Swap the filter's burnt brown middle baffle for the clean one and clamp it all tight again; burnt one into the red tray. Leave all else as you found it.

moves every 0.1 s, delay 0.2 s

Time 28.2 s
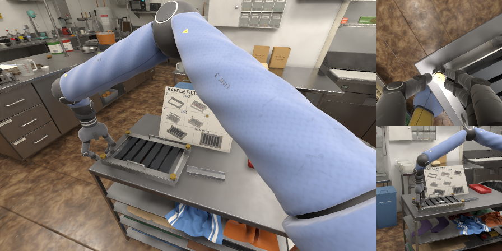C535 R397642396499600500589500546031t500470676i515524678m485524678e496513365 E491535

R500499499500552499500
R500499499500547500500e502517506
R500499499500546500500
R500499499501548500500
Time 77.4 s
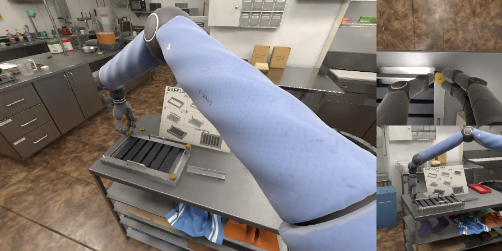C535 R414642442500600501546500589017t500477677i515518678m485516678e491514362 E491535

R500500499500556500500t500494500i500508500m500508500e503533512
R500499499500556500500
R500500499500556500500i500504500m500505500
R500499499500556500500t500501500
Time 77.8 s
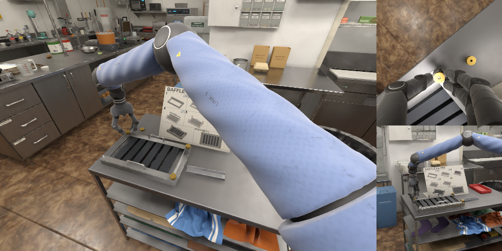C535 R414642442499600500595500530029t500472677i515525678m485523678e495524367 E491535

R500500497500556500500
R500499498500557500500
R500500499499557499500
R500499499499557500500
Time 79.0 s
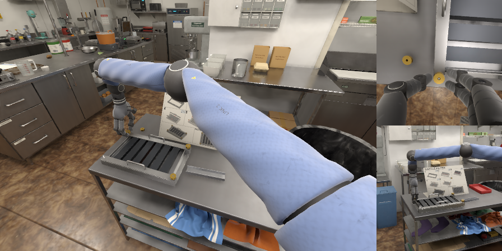C535 R414642442500600500451499413030t500473677i515526678m485525678e497544372 E491535

R501499498500549500500
R501498498500548500500e493503497
R501499498500549500500e493504497
R500498498500550500500e493504497
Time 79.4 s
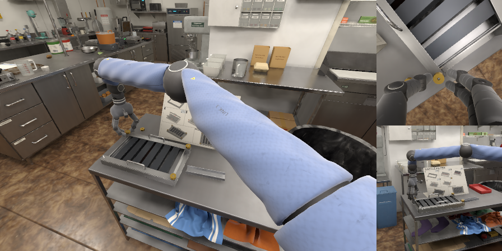C535 R414642442500600499406500465030t500473677i515526678m485525678e496544372 E491535

R500499498500549501500e495504498
R500499499500548501500e495504498
R501499498500549500500e495505498
R500498498500549500500e493504497
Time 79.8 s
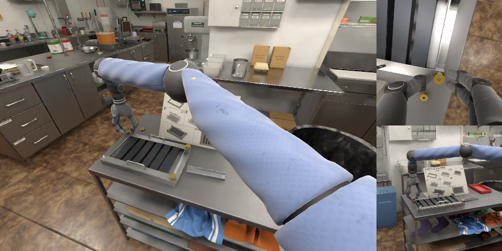C535 R414642442500600500406500535030t500473677i515526678m485525678e497544372 E491535

R500499498500549500500e494503497
R500499498500549501500e495503498
R501499499500550501500e495503498
R501499498500548500500
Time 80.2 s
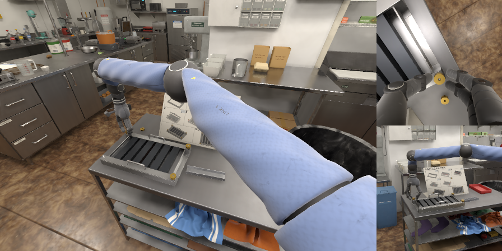C535 R414642442500600500453500588030t500473677i515526678m485525678e497544372 E491535

R500499498500549500500e493505497
R500498498500543500500
R500498498500525500500
R500500498500509500500
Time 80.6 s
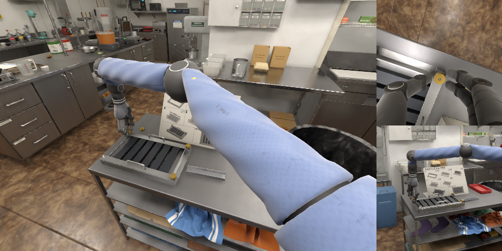C535 R414642442500600500519500598030t500473677i515526678m485525678e497544372 E491535

hold
R501499498
hold
hold
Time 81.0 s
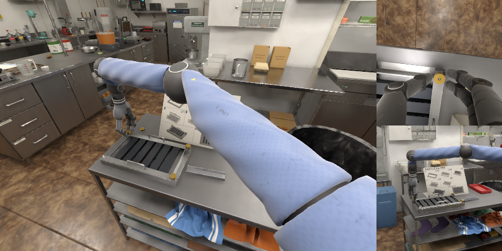C535 R414642442500600500526500596030t500473677i515526678m485525678e496545372 E491535

Rt500506500i500494500m500495500e496498498
R501499499500499500500e497497498
Rt500506500i500494500m500495500e495497497
R500499498500498500500t500501500i500494500m500495500
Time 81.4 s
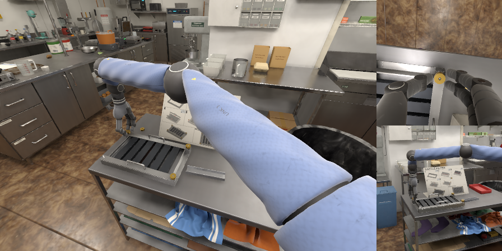C535 R414642442500600500526500597025t500475677i515523678m485523678e497545372 E491535

R500499498500498500500t500501499i500494500m500495500
R501499499500497500500i500494499m500495500
R501499499500495500500t500505498i500498498m500499499
R500499498500491500500t500510497i500496498m500497498
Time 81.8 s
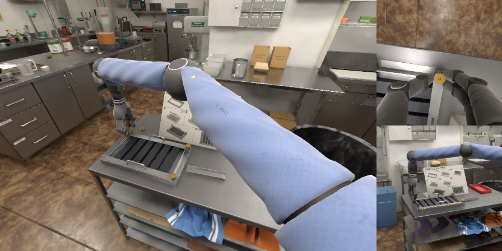C535 R414642442500600500523500597018t500476677i515517679m485517678e497543372 E491535

R500498498500479500500t500512496i500495498m500497498
R501498498500465500500m500496498
R500498499501455500500i500493498m500494498
R500498499501449500500t500512496i500492497m500493498e494489496
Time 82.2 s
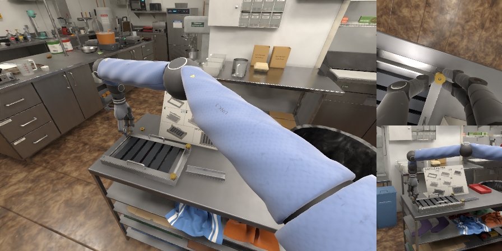C535 R414642442500600500493500600016t500479676i515517678m485518678e497541372 E491535

R500498499500445500500i500492497m500493498
R500498499500443500500
R499498499500442500500
R499498498500442499500e490486492
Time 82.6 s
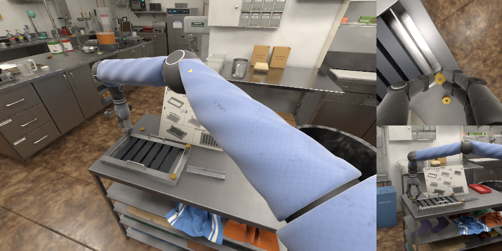C535 R414642442499600500426500567014t500479677i515516678m485517677e497535371 E491535

R499498498500442499500
R499498498500443500500
R499498498500443500500e493485492
R500498497500442500500
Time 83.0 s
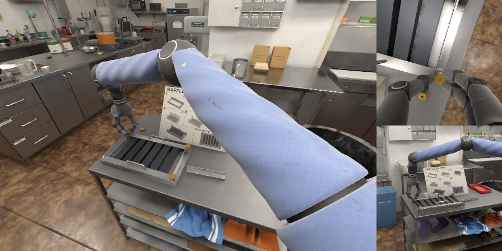C535 R414643442500600499400500490014t500479677i515516678m485516677e494528368 E491535

R499498497500442500500
R499498497500442500500
R500498496500443500500e489484489
R500498496500443500500e489485489
